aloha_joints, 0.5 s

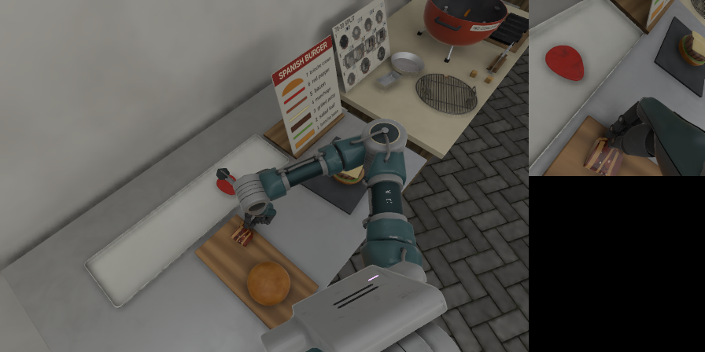R joints 96 54 -108 123 77 -87 152, 437 -160 39, -1 41 -91, 15 -90 -41, 0, tips 14 42 126, 25 50 126, 5 49 127, -10 40 61, -21 40 55. Torso joints 675. Base. Camera 127 94 878, 40 -40 -83, -66 -75 4
[1.680, 0.938, -1.885, 2.140, 1.350, -1.522, 2.659, 0.00, 0.014, 0.042, 0.126, 0.025, 0.050, 0.126, 0.005, 0.049, 0.127, -0.010, 0.040, 0.061, -0.021, 0.040, 0.055, 0.675, 0.000, 0.000, 0.000]

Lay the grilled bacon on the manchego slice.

[1.778, 0.921, -1.836, 2.164, 1.454, -1.603, 2.663, 0.00, 0.016, 0.058, 0.121, 0.022, 0.044, 0.124, 0.005, 0.040, 0.122, -0.010, 0.041, 0.057, -0.021, 0.041, 0.052, 0.676, 0.000, 0.000, 0.000]
